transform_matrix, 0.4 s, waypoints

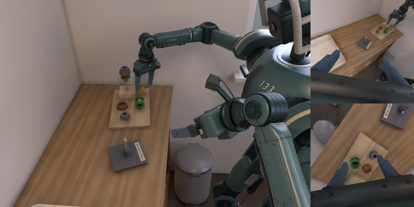R 486 -379 199, 13 12 -99, 66 73 17, 74. L 336 178 449, 54 -56 -63, -76 -64 -9, 110. Base. Camera 417 691 905, 2 -79 -61, -100 1 -4
right matrix: -0.736 0.664 0.128 0.486 0.676 0.728 0.116 -0.379 -0.016 0.172 -0.985 0.199; gripper: 0.074
left matrix: 0.355 -0.764 0.538 0.336 -0.529 -0.639 -0.558 0.178 0.771 -0.087 -0.631 0.449; gripper: 0.110
base: 0.000 0.000 0.000

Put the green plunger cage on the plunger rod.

right matrix: -0.912 0.409 -0.007 0.520 0.409 0.912 -0.009 -0.447 0.003 -0.011 -1.000 0.077
left matrix: 0.355 -0.765 0.538 0.336 -0.529 -0.639 -0.558 0.178 0.770 -0.086 -0.632 0.448
